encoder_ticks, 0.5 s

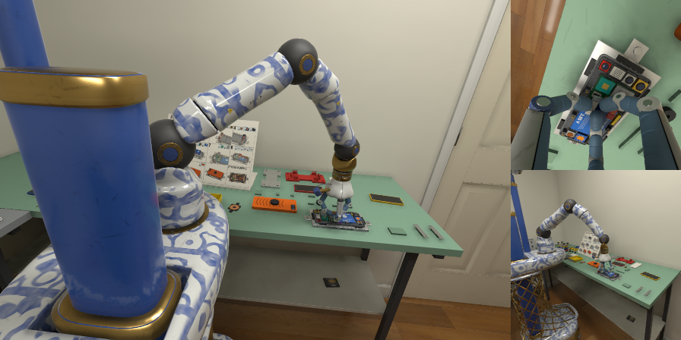R joints 64 52 6 90 -9 38 -51, 319 -451 24, 0 -2 -100, 100 -3 0, 10, tips 0 -14 133, 11 8 133, -10 6 131. Torso joints 589. Base. Camera -434 -218 504, 92 6 -40, 8 -100 5
2779,2643,2120,3069,1940,2477,1467,10,0,-14,133,11,8,133,-10,6,131,589,0,0,2048

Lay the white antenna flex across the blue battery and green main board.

2706,2602,2043,3170,1924,2326,1585,7,0,-12,131,9,4,130,-11,6,131,589,0,0,2048
